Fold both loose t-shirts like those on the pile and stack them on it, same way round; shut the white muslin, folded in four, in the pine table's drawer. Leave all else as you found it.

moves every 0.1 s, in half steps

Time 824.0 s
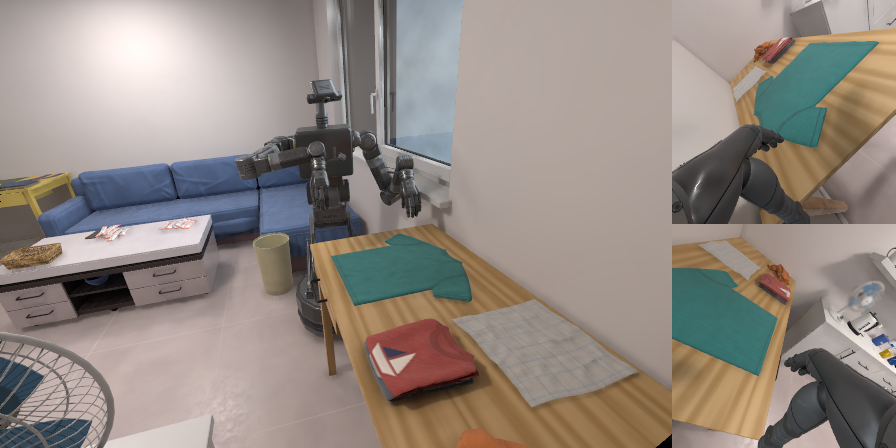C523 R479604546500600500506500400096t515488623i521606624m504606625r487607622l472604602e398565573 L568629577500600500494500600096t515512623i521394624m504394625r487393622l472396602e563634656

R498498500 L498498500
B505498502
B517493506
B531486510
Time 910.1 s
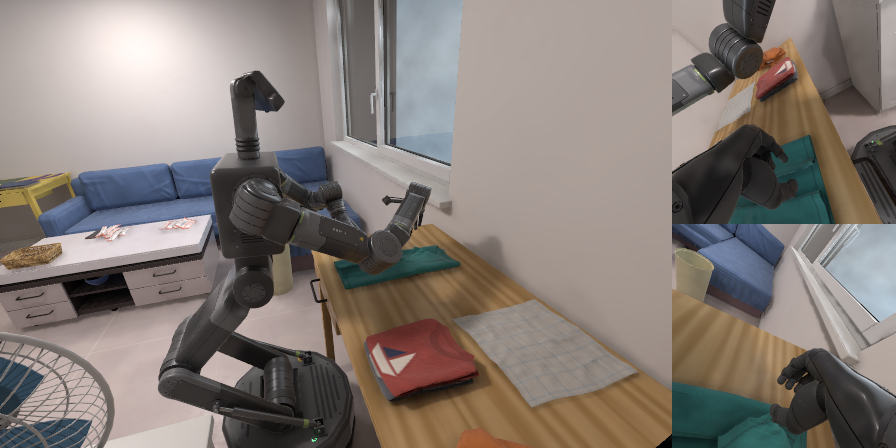C523 R559627518501600509511491599029t515525624i521569626m504569625r487569622l472571609e518599426 L496630485500600500452500588015t515474624i515432626m506457574r490460566l479461560e459610574

hold
L499498496
hold
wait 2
Lt500501500i500499500m500500501
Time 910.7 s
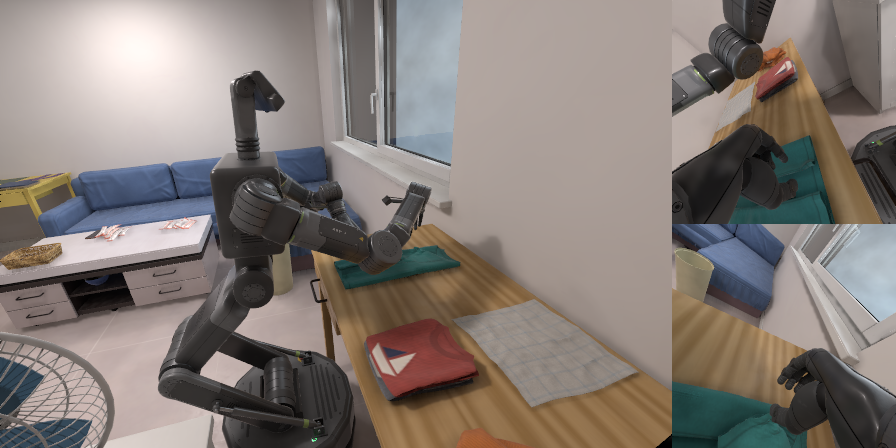C523 R559627518501600509511491599029t515525624i521569626m504569625r487569622l472571609e518599426 L496630485500600500452500588015t515474624i515432626m506457574r490460566l479461560e459610574

Lt500509502i500490502m499501510r500501505l500500501
Lt500523502i500478501m498488533r499498527l501502514
Lt500531500i502469499m497458548r497473550l499490538
Lt500528498i504473497m498444540r496440549l493459547
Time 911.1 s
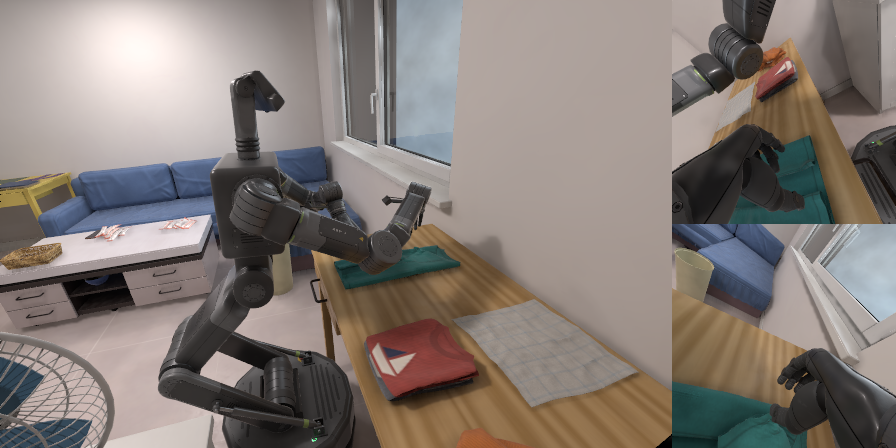C523 R559627518501600509511491599029t515525624i521569626m504569625r487569622l472571609e518599426 L496630485500600500452500588064t515499626i516405627m504435617r489450606l479460586e459610574

Lt500519497i505484497m499454519r498441529l491438530
Li504494498m501476502r500458506l494448507
Li502497499m501487499r501485498
Lr500492499l501490495
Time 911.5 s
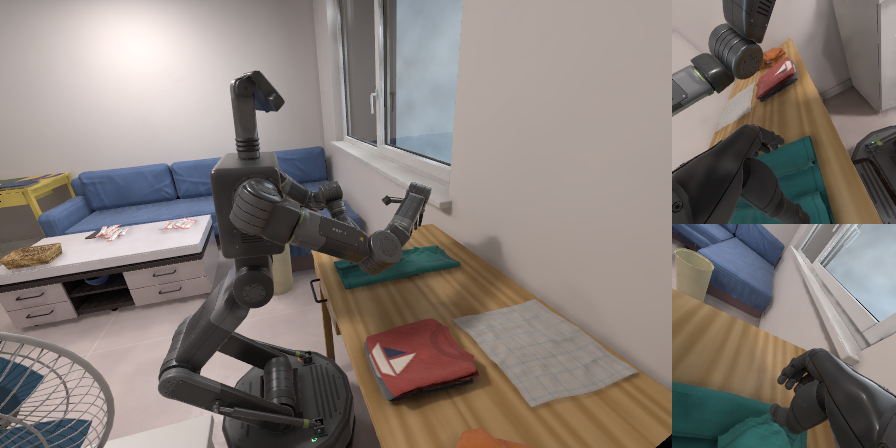C523 R559627518501600509511491599029t515525624i521569626m504569625r487569622l472571609e518599426 L496630485500600500452500588096t515512623i521397625m504397625r487397622l472401605e459610574

Lm500495500l501495498
Lr500497500
hold
Ll500498499
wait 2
R490494485500504502500t500495500i500505500m500505500r500505500l500505500 L498498502498496500500t500489502i500505501m500505500r500505500l500504502
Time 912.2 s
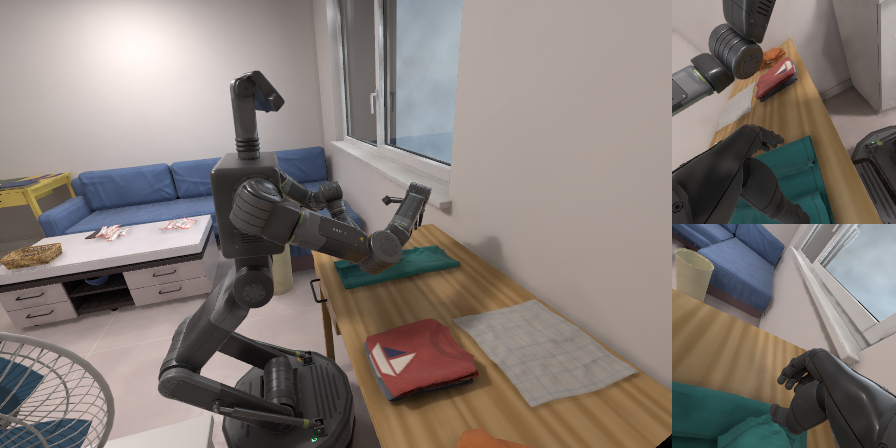C523 R559627518501600509511491599029t515525624i521569626m504569625r487569622l472571609e518599426 L496630485500600500452500588096t515512623i521396625m504394625r487393622l472396602e459610574

R481492471501508504500t500492500i500507500m500507500r500508500l500508500 L497498507498490502500t500484502i500510501m500511500r500510500l500508504
R473492460501512506500t500493500 L496498511498486502500t500484501i500510500m500512500r500512500l500508504
R471494458501514506500 L496498511499484504500t500488500m500512500r500512500
R466494455499516506500r500501500l500501500 L496500513497482505500t500489500i500507499m500512500r500512500l500506503
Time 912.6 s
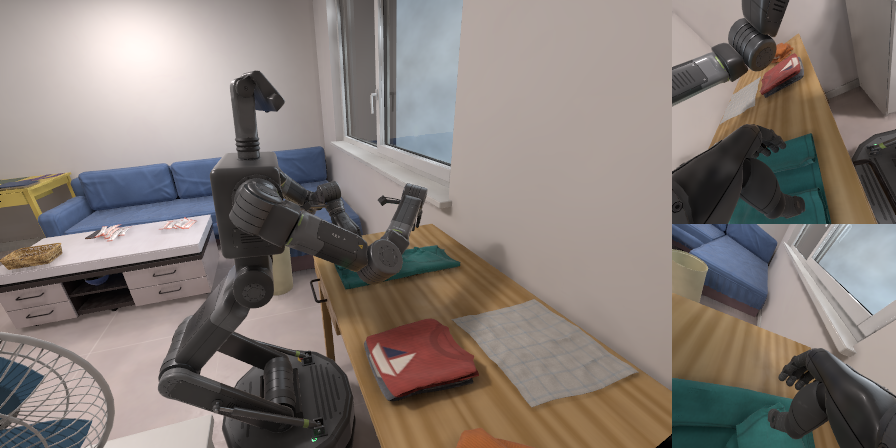C523 R554626512499600509519491598043t515518624i521576626m504576625r487577622l472579609e517603418 L495630487498600498445500583073t515495624i521408626m504407625r487406622l472404606e457611575

R464494451499516508500 L496500515497480505500t500488500i500511500m500512500r500512500l500510503
R461492449501518508500 L494500515496478503500t500492500i500512500m500512500r500512500l500514502
R459494448501518508500 L494500515496478503500i500511500m500505500r500506500l500510501
R455496448501520508500 L494500515494478503500t500498500i500505500m500505500r500505500
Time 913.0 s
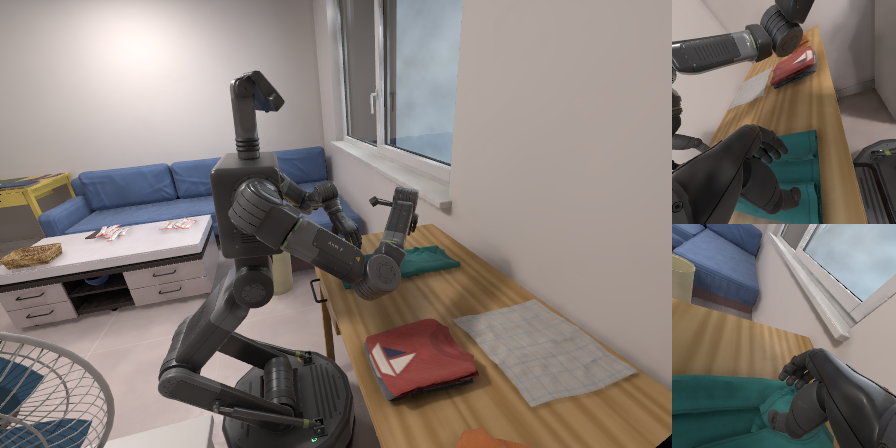C523 R546625502495599510531492595044t515517624i521576626m504576625r487577622l472579609e514607407 L494630490496600495433501574049t515485624i521420626m504420625r487420622l472418609e452611578

R453496449501520508500 L494500515494476503500t500499500i500501500m500501500r500503500l500504500
R449496447501522508500 L494502515495474505500t501490498i500504499m500504499r500503500
R447496448503522508500 L496504513495476505500t500501500i501501500m499500500
R445498450503522506500 L499502508498484502500t500493499i500506499m500503499
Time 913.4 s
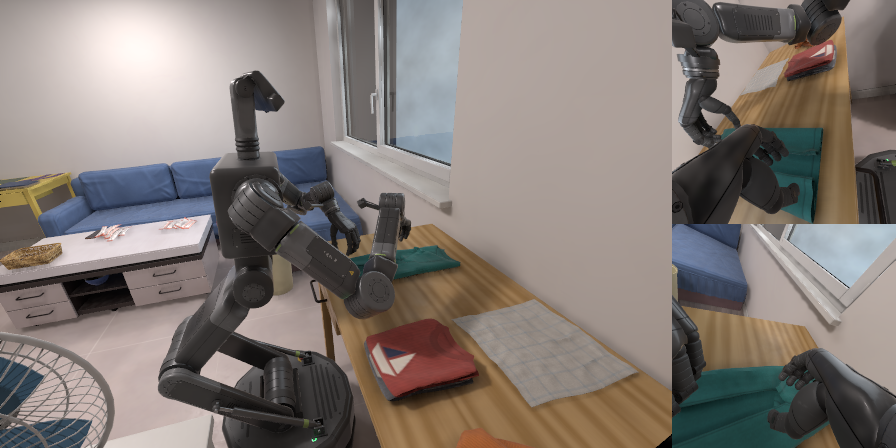C523 R536625491492599513546492589044t515517624i521576626m504576625r487577622l472579609e508612396 L494631493494599490421502561040t516479624i521424625m504423625r487423622l472421609e446612579

R449498458501522506500 L500500502500494500500t499504501i500499501m500501501
R467498473501514504500 Li500499500m500501500
hold
hold
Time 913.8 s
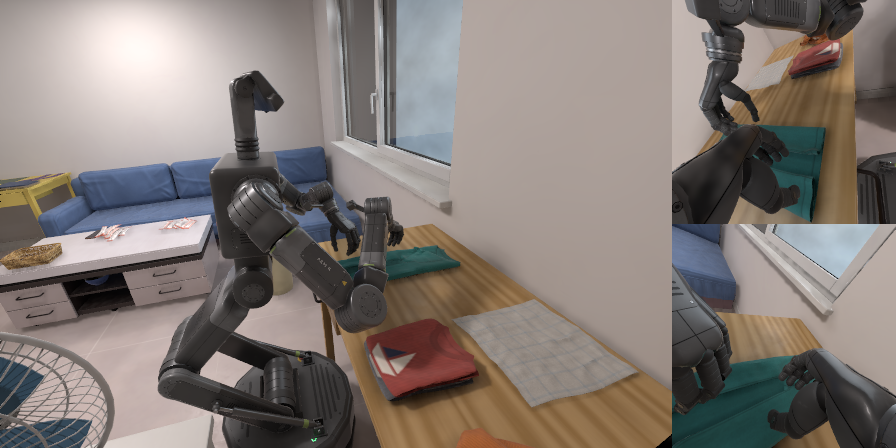C523 R529625485491598515555493583044t515517624i521576626m504576625r487577622l472579609e504615391 L494631494495599490419502559043t515482625i521424625m504424625r487423622l472422609e445612579

hold
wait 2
L498500498
R500500500
Re493490495 Le490490502
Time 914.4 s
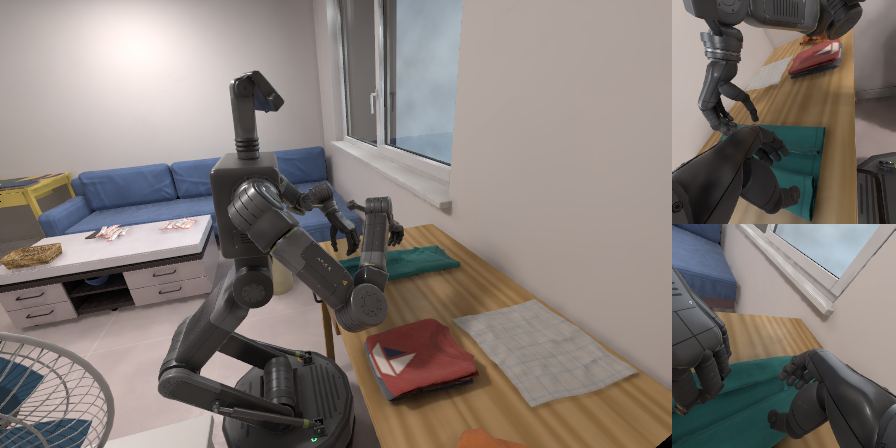C523 R529625486491598514555493583044t515517624i521576626m504576625r487577622l472579609e504615391 L494631494494599490419502559044t515483625i521424625m504424625r487423622l472422609e445612579

Re487482492 L500500500e482480501
R498500498e482474491 Le476472500
Re478474491 Le474470500
Re476470492 Le473466498
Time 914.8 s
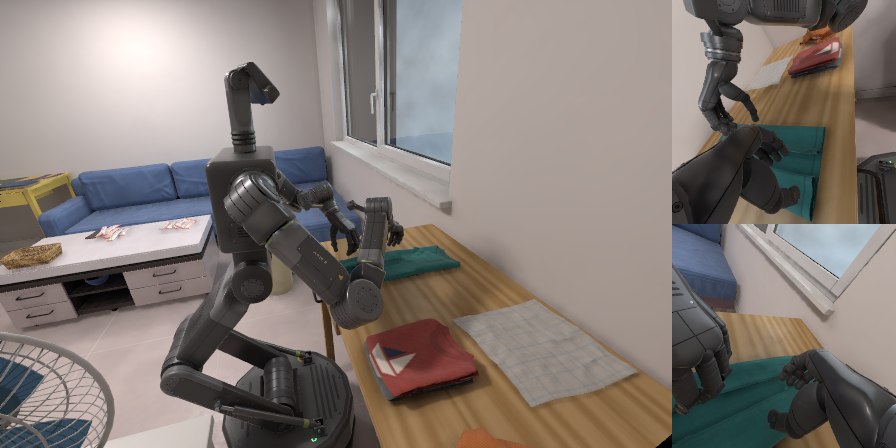C523 R529625486490599514555493583044t515517624i521576626m504576625r487577622l472579609e501610389 L494631494494599490419502559044t515483625i521424625m504424625r487423622l472422609e441607579

Re477468494 Le473462498
Re477468494 Le475462498
Re479468495 Le477464498
R500498498e483470495 Le481466497
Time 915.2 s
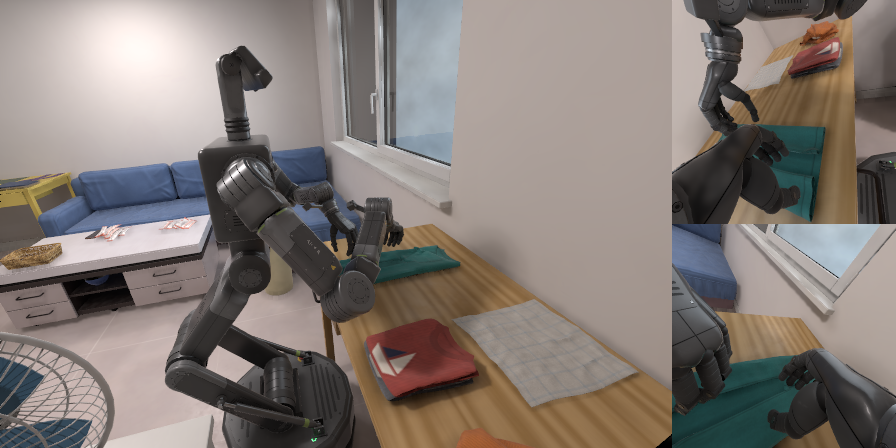C523 R529625486491599514555493583044t515517624i521576626m504576625r487577622l472579609e497604388 L494631494494599490419502559044t515483625i521424625m504424625r487423622l472422609e436600579

Re485474496 L498498500e483470497
R500498500e488480498 Le488478498
R500498500e492484499
hold
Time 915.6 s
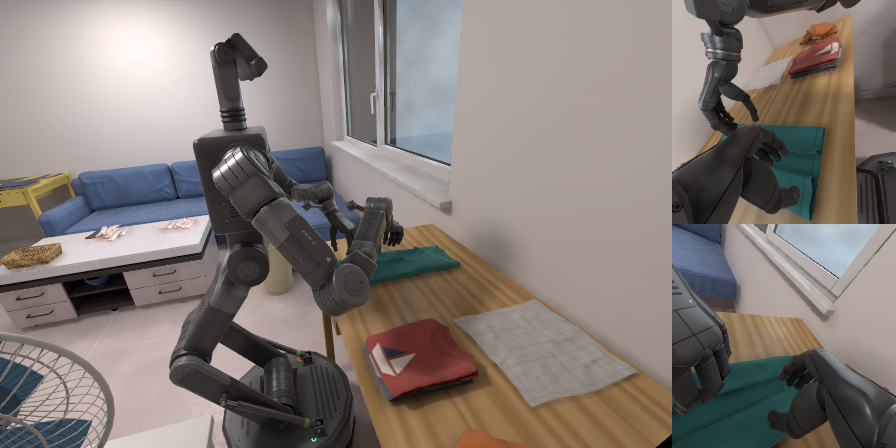C523 R529625486490599514555493583044t515517624i521576626m504576625r487577622l472579609e494599388 L494631494494599490419502559044t515483625i521424625m504424625r488423622l472422609e434595578

hold
hold
hold
hold
hold
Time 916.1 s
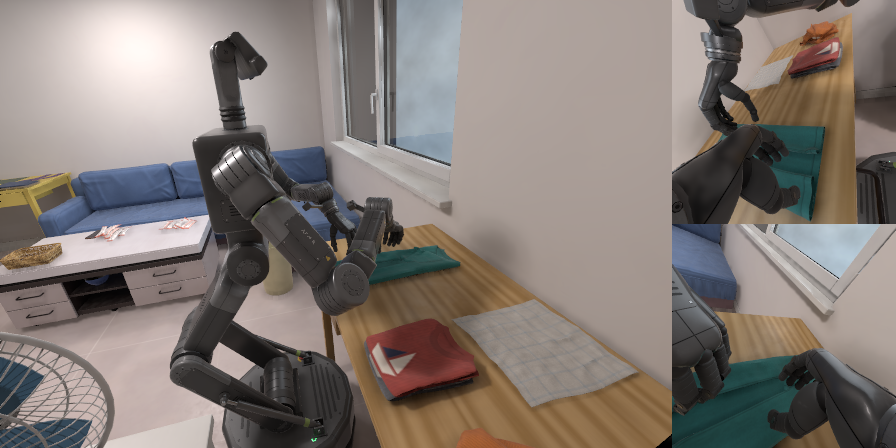C523 R529625486491599514555493583044t515517624i521576626m504576625r487577622l472579609e494599388 L494631494494599490419502559044t515483625i521424625m504424625r487423622l472422609e434594578

R491498493502506502500 L500498502500496500500
R480498487502512502500 L499500504498490500500
R471500480503516504500 L497502507498486500500
R468502479503516504500 L495504507496482501500
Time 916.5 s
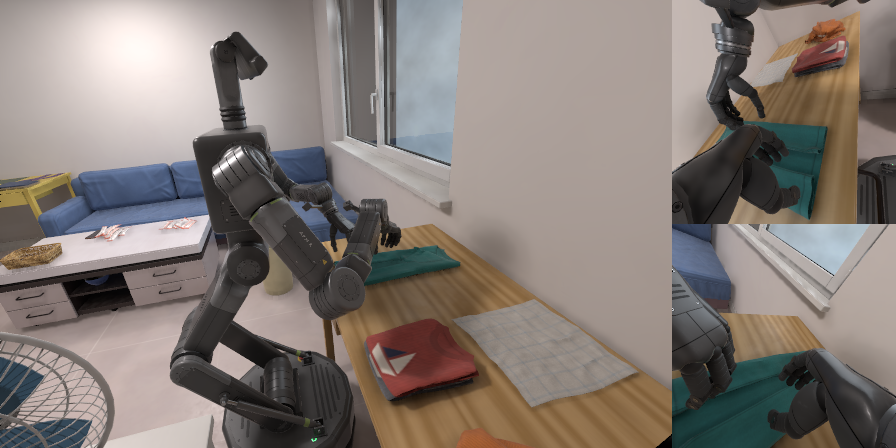C523 R526625484490598516560493579044t515517624i521576626m504576625r487577622l472579609e491601385 L493631494495599488416502555044t515483625i521424625m504424625r488423622l472422609e432595578

R466504477503518504500 L497504507496480501500
R462506478503518504500 L497506507496480501500
R460508476503520504500 L497508509496478501500
R460512476505520503500 L497510509496478501500
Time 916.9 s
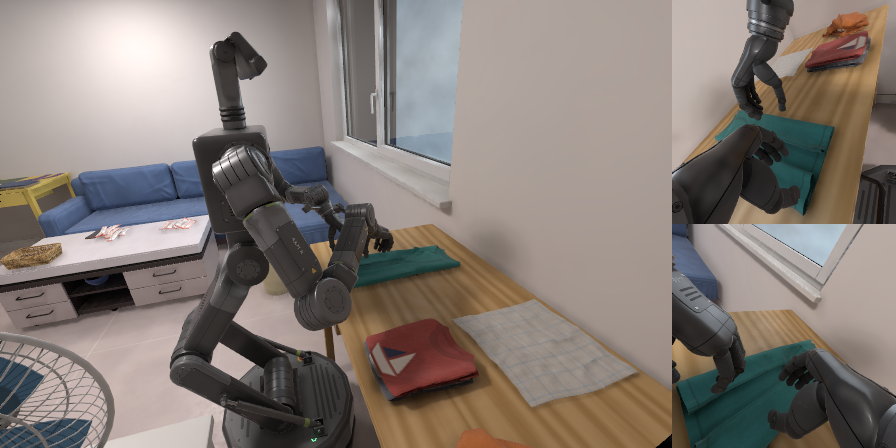C523 R518626479490598520570493571044t515517624i521576626m504576625r487577622l472579609e482604381 L493633496496599485409503542044t515483625i521424625m504424625r487423622l472422609e426596577

R458514476505520503500 L495512509496476501500
R458516478503518504500 L495512507496476501500
R458518478500518502500 L495512507496476499500
R460520480500516502500 L497514507494478499500
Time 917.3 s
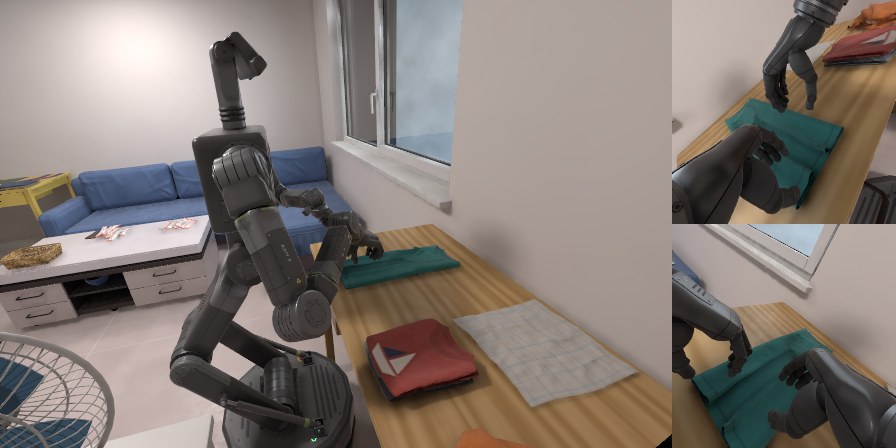C523 R510629475491597523580493560044t515517624i521576626m504576625r487577622l472579609e472607376 L492635498499598481403504526044t515483625i521424625m504424625r487423622l472422609e420599575

R461522482500516502500 L497516507494480499500
R463524484500514500500 L497516507496480499500
R467532485500512500500 L497516505496482499500
R472536488500510500500 L499514504496482499500
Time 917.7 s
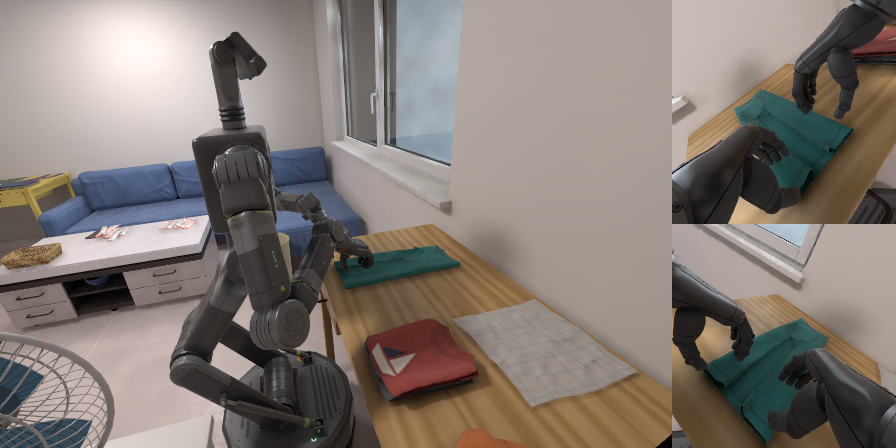C523 R502635471493597525585493552044t515517624i521576626m504576625r487577622l472579609e460609373 L491639499503597477401506512044t515483625i521424625m504424625r487423622l472422609e414601572

R476536490500508500500 L499512504498484498500
R481530493500506500500 L498510502498488498500
R489518496 L500506502
R498508498
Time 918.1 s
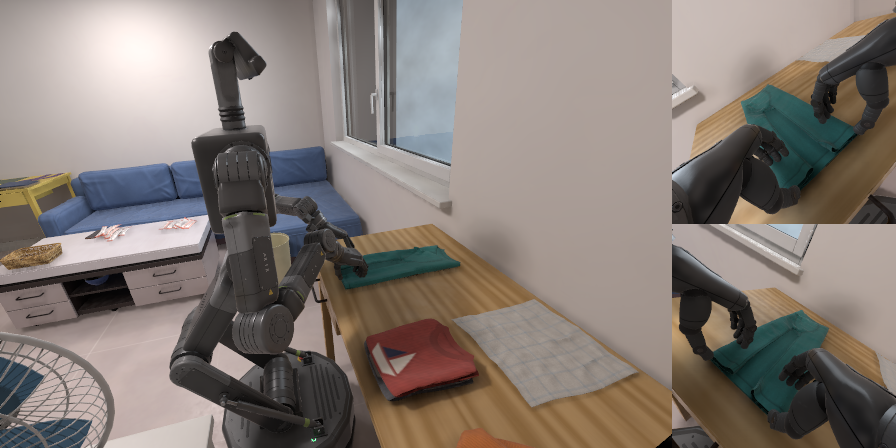C523 R498641470495597525587492548044t515517624i521576626m504576625r487577622l472579609e453610372 L490641499506597476400507503044t515483625i521424625m504424625r487423622l472422609e410602570

hold
L502500500
hold
hold
L502500500
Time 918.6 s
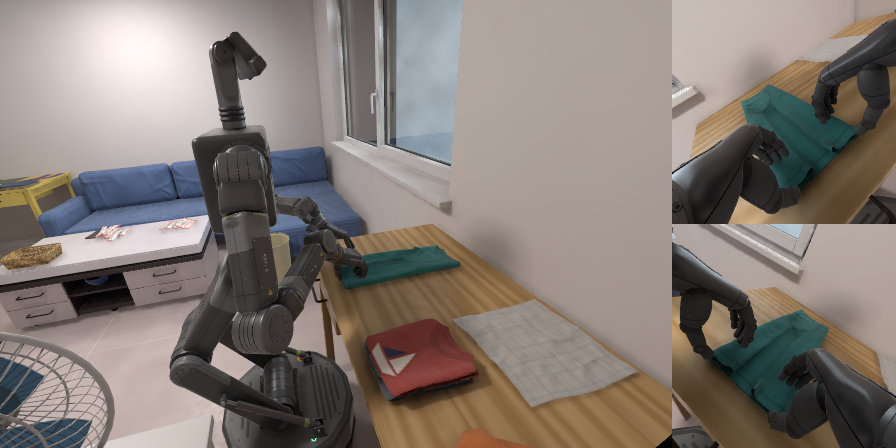C523 R498641469495597525587493548044t515517624i521576626m504576625r487577622l472579609e453610372 L491641499506597476400507503044t515483625i521424625m504424625r487423622l472422609e410602570

R504500501 L504500501
hold
R504500501 L504500501
hold
hold
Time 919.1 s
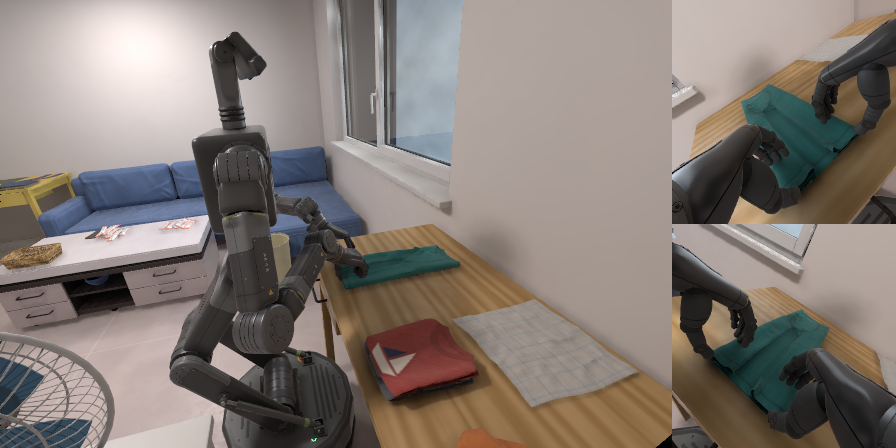C523 R498641470495597525587493548044t515517624i521576626m504576625r487577622l472579609e454610372 L491641500506597476400507503044t515483625i521424625m504424625r487423622l472422609e410602570

hold
R502506500 L502504500
R502512500 L502512500
R502516502 L502518500
R504518501 L502518500
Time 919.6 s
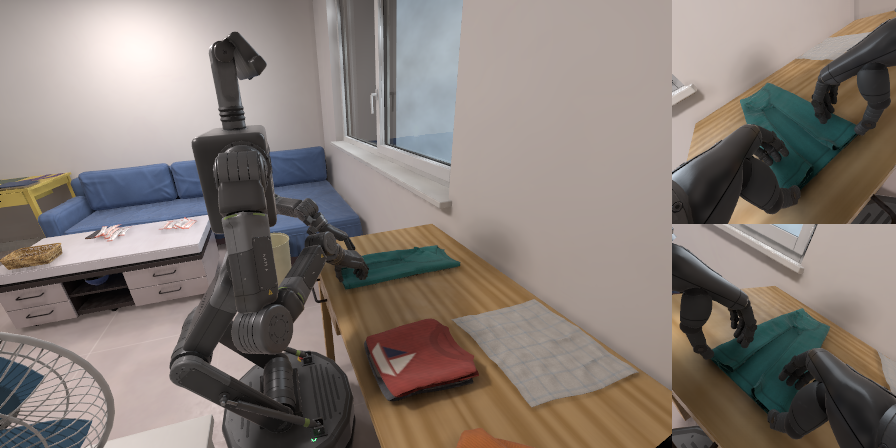C523 R498643470495597525587493548044t515517624i521576626m504576625r487577622l472579609e453610372 L491643500506597476400507503044t515483625i521424625m504424625r487423622l472422609e410602570

R504522501 L504520501
R504522501 L504520501
R502518502 L504518499
R502514502 L502516500
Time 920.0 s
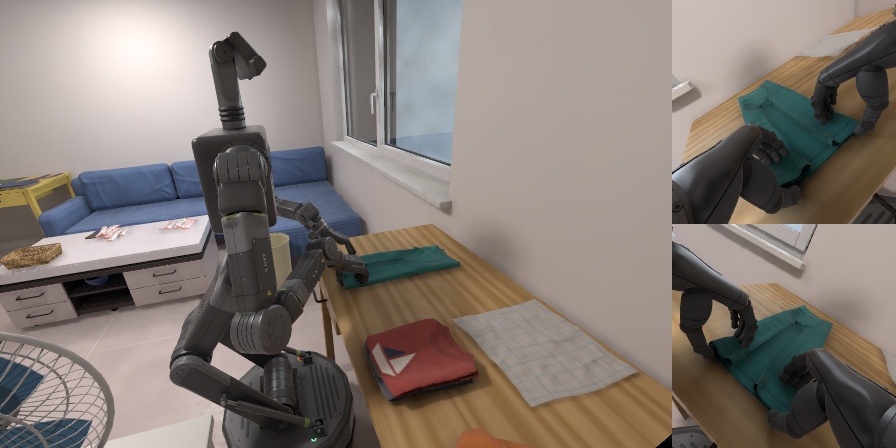C523 R499648470494597525587493548043t515517624i521576626m504576625r487577622l472579609e452610372 L492647500506597476400507503044t515483625i521424625m504424625r488423622l472422609e409603569

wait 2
Lm500499501
Rm500501500
hold
R502506500t500505500i500494499m500496500r500495500l500494500 L502504502t500494499i500505500m500504500r500505500l500505500
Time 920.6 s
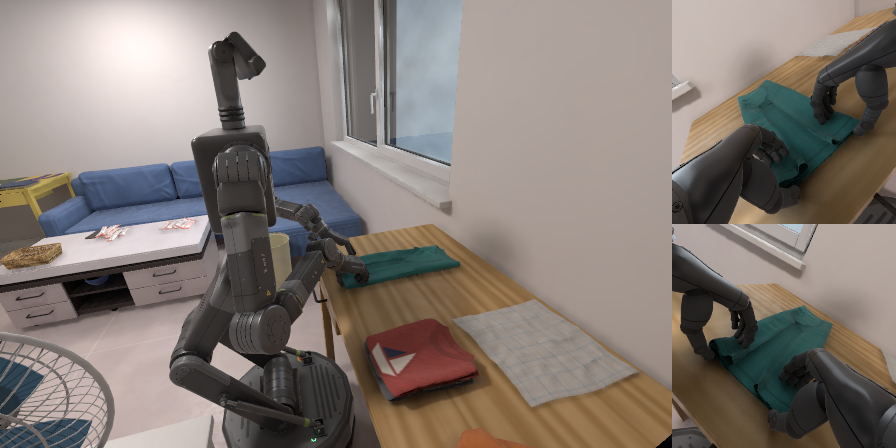C523 R499648470495597525587492548043t515517624i521576626m504575625r488576621l472579609e452610373 L492648500507597476400508503044t515483625i521424625m504424625r488423622l472422609e409603569

R504506499i500494500 L504506501t500494500
R506506501l500494500 L506506501m500505500r500505500l500505500
R506506501t500504500i500496500m500496500r500496500l500494500 L504506499t500496500i500504500m500504500r500505500l500505500
R504506501i500495500m500496501r500496500l500495500 L504506499t500496500i500504500m500504500r500505500l500505500
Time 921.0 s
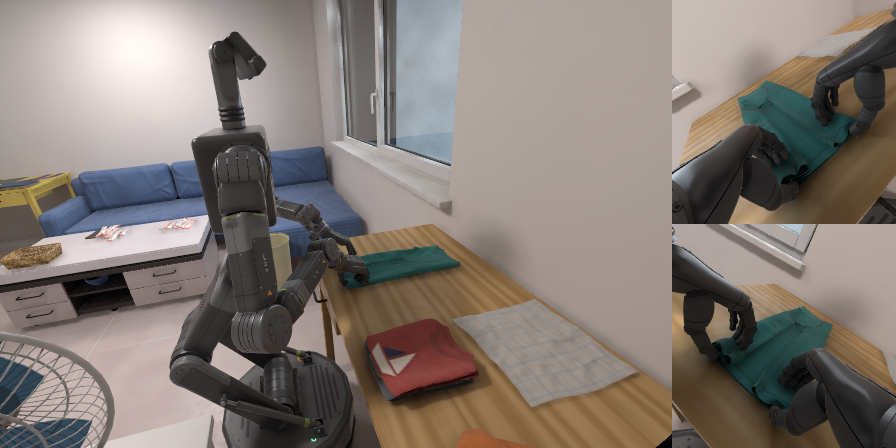C523 R500648471496597525587492548032t515523624i521569625m504570625r488572621l472571609e453610373 L493648500507597476400508503032t515476624i521430625m504429625r488428621l472429609e409603568

R504506501t500504500i500494500m500496501r500496501l500495500 L504506501t500496500i500504500m500504500r500505500l500505500
R504506501t500504500i500495500m500496500r499496501l500495500 L504506501t500496500i500504500m500504500r500505500l500505500
R504508501t500504500i500494500m500495500r499496500l500495500e508498501 L504506499498498502500t500496500i500504500m500504501r500505500l500505500
R504508501t500504500i500494500m500495500r499495500l501495500 L504506499t500495500i500504500m500504501r499505500l501505500
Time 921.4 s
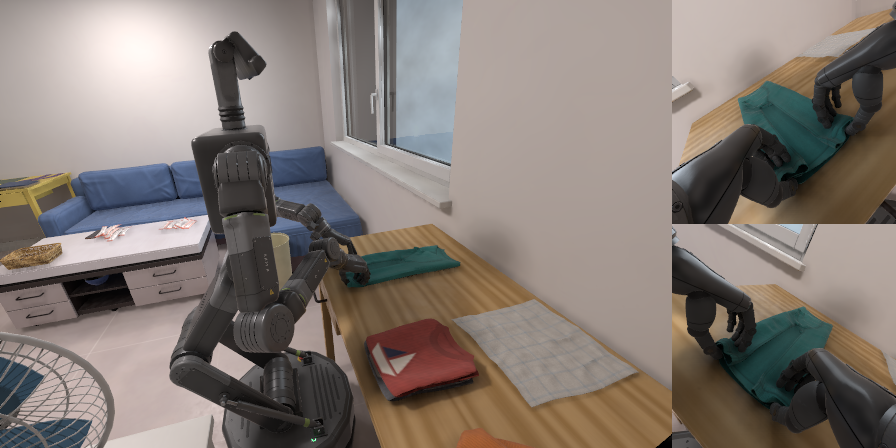C523 R501648471496597525587491548022t515527624i521562626m504565625r488567621l472564609e454610374 L494648500507597476400508503023t515472624i521435625m504434625r488433621l472435609e410603568

R504508499t500504500i500495500r500495500l501495500 L504508499t500495500i500505500m500504501r499505500l501505500
R504508499t500504500i500494500m500496500l500495500 L504508499t500496500i500505500m500505500r500505500l500505500
R504508499t500505500i500494500m500496500r500496500l500496500 L504508501t500495500i500505500m500505500r500505500l500505500
R504508501t500505500i500494500m500496500r500496500l500496500 L504508501t500495500i500505500m500505500r500505500l500505500
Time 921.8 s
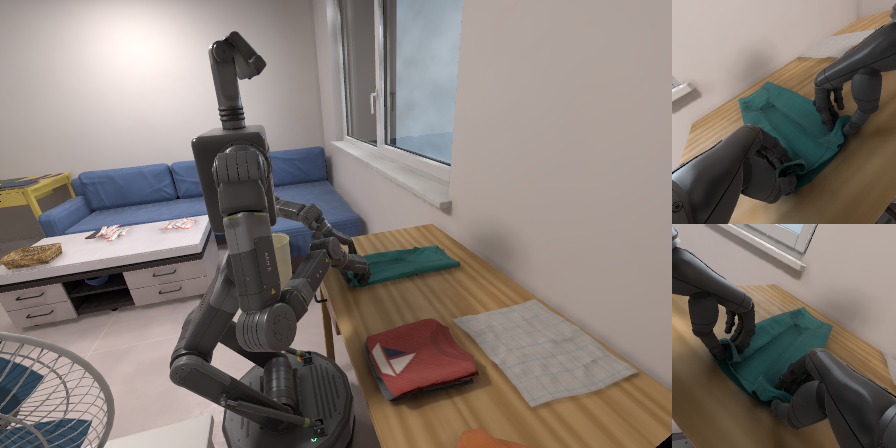C523 R502648472496597525587491548012t515531624i521555626m504561625r488563621l472559609e455610374 L495648500508597476400509503012t515467625i521440625m504439625r488438621l472441609e411604568

R504508501t500505500i500493499m500496500r500496500l500495500 L504508499t500495500i500505500r500505500l500505500
R504510501t500505500i500493499m500496501r500496501 L502508500t500495500i500505500m500504500r500505500l500505500
R504510499t500506500i500493499m500496501r500497501l500495500 L502510502t500494500i500505500m500504501r500505500l500505500
R502510500t499507499m500496500r500497501l500495500 L502510502t499494500i500506500m500504501r500505500l500506500
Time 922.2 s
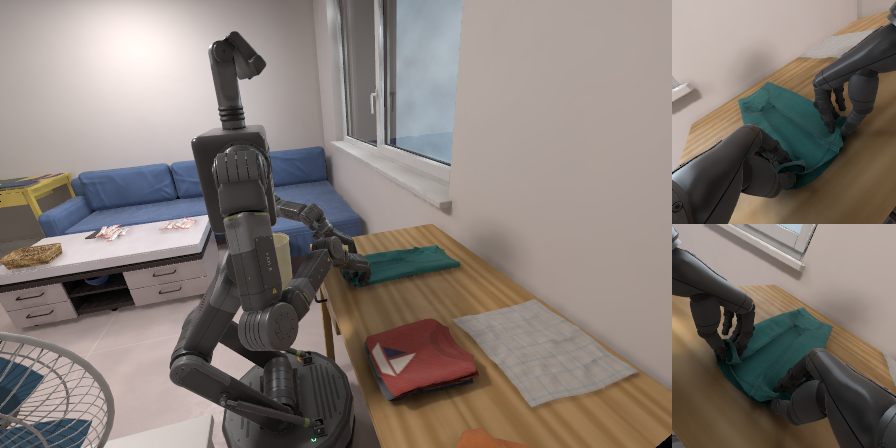C523 R503648472496597525587491548006t516532626i522551626m504556625r488558621l472553609e456610375 L496648499508597476400509503004t516463625i521445626m504443625r488442622l472447609e412604568

Rt499503499m500495500r500496500l500495500 Lt499493499i500507499m500505500r500499500
R500510498i499498499m500495500r500496500 Lt499492499i500508498m500501500r500498500
Rm500495500r500496500 Lt500488496m500503499r500501500
Rt501518495i499492497m500498498r499492500 Lt502476491i499512495m500506498r500501500
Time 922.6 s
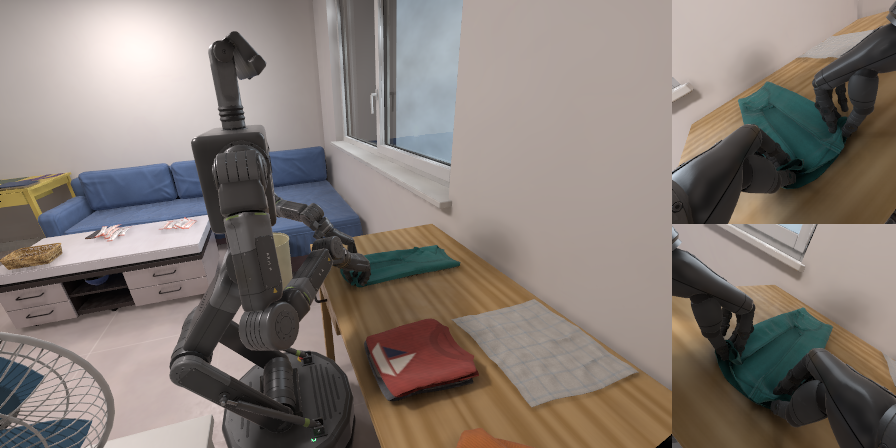C523 R503648473496597525587491548005t515530626i521548625m504553626r488554621l472549609e456611375 L497648499508597475400509503002t515462626i522447626m504444625r488443621l472451609e412604568

Rt502529490i498487495m500496497 L498510500t503466484i498518492m500509496r500502499
Rt504538484i498483492m500494496r500494498 Lt504464482i497520491m501510496r500503499
Rr501496498
Ri494484492r501497499 Lt505465483
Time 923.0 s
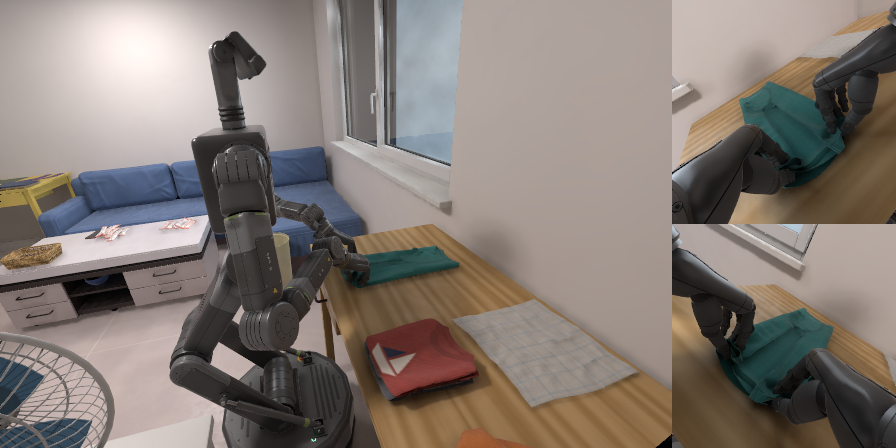C523 R503648473495597525587492548002t515534625i521549625m504553624r488548620l472549609e456611375 L497648500508597475400508503000t516461625i522447626m505444625r488445621l472451609e412604567

Rt504536484i497482491m501493497r501499500
hold
Rt504535484r500499500 Lr500502500
hold
hold
Lr500502499
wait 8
R500508498 L498508500
R500498498 L500498500
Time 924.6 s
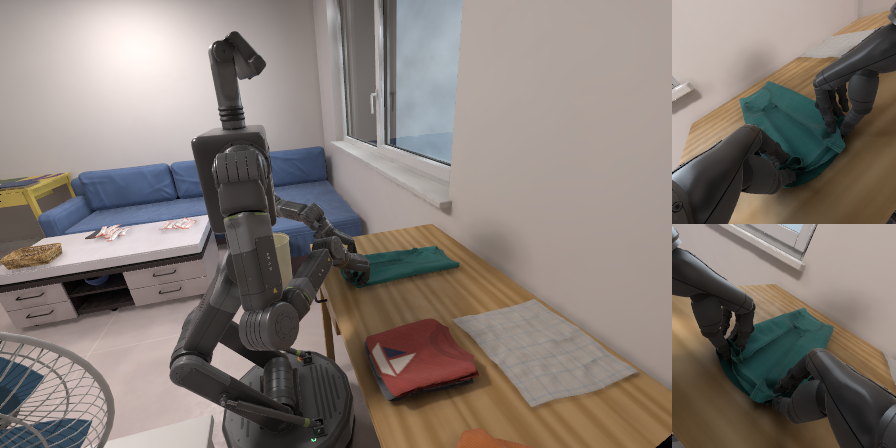C523 R503648472495597525587492548002t515535625i521550626m504554625r488548620l472549609e456611375 L496648500507597475400508503000t516461626i522447626m505444625r488446620l472451609e412604568

R502486498 L500486502e510494511
R506472499r501498499 L505472503
R510460500 L509460503
R512454502 L513454504
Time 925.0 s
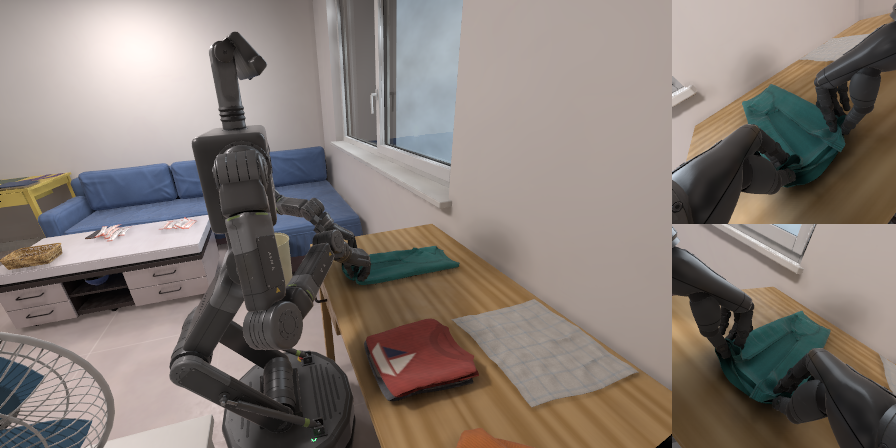C523 R504642472495597525587493548002t515535625i521550626m504554625r488547620l472549609e458611375 L497642500506597475400507503000t516461625i522447626m505444626r488447620l472451609e414603569

R514456502 L515454504
R519454503 L519454505500500502500
R521454503498500502500 L521456507
R525456504 L526456508500500502500
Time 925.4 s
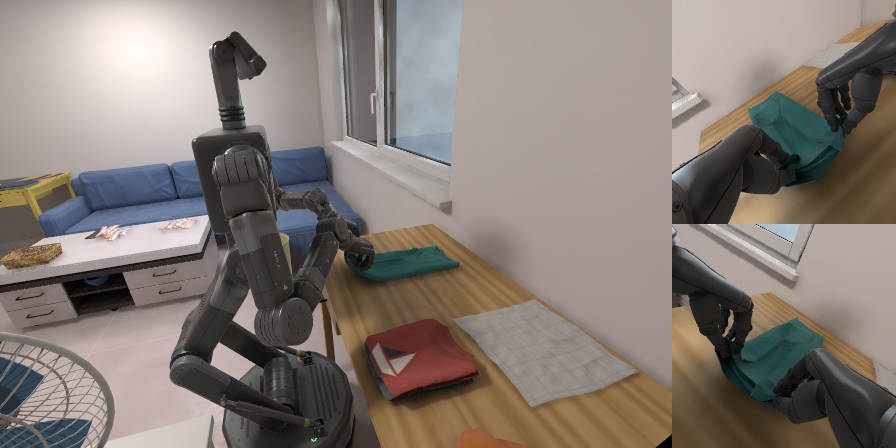C523 R507633473494597524588493548002t515535625i521550626m504554625r488547620l472549609e463610377 L501633501506597475400507503000t516461625i522447626m505444626r488447620l472451609e420602571

R527460504498500502500 L528458508501500504500
R529462505498500502500 L530462507
R529466505499500504500 L527466506
R527472504 L525472506500500502500
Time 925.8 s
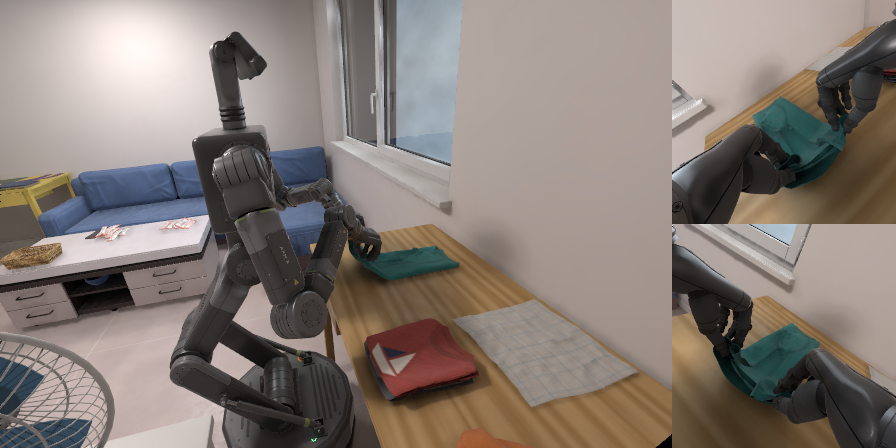C523 R513625474492597523588496548002t515535625i521550626m504554625r488547620l472549609e470610381 L506625503504597476400505502000t516461625i522447626m505444626r488447620l472451609e427601571

R523476502498500502500 L521476507501500504500
R514486502 L515486504
L506494501
hold
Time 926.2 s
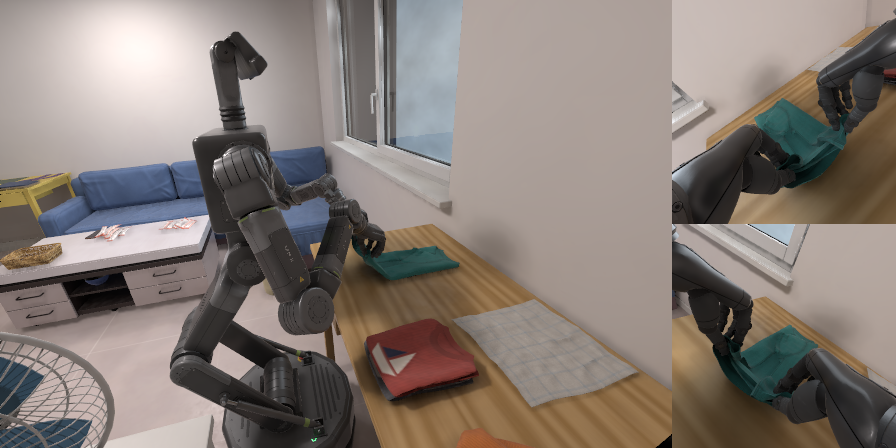C523 R515623474491597523588497548002t515535625i521550626m504554625r488547620l472549609e474609383 L509623504503597476400503502000t516461625i522447626m505444626r488447620l472451609e431601571

hold
hold
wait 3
R508490501 L511490502
R519478503e528490508 L521478505
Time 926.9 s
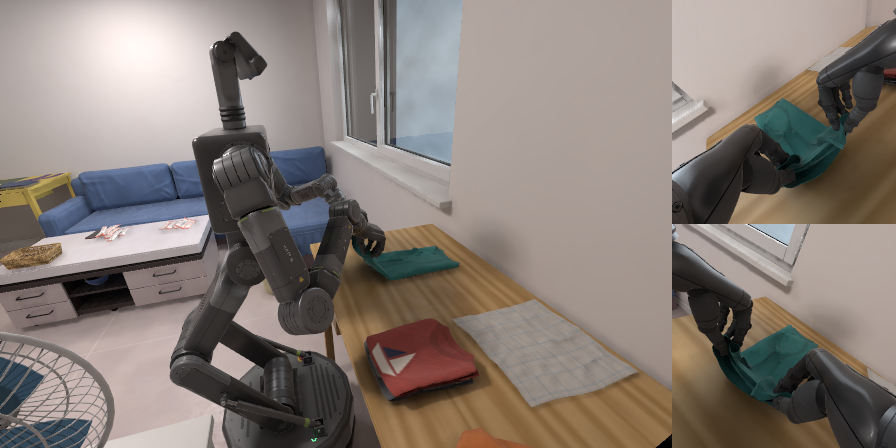C523 R516623474491597523588496548002t515535625i521550626m504554625r488547620l472549609e474609384 L509622504503597476400503502000t516461625i522447626m505444626r488447620l472451609e432601571

R529470505498500502500 L529470505500500502500
R534470507 L534468507
R538470508499500504500 L538468508500500502500
R542470509 L542470509501500504500
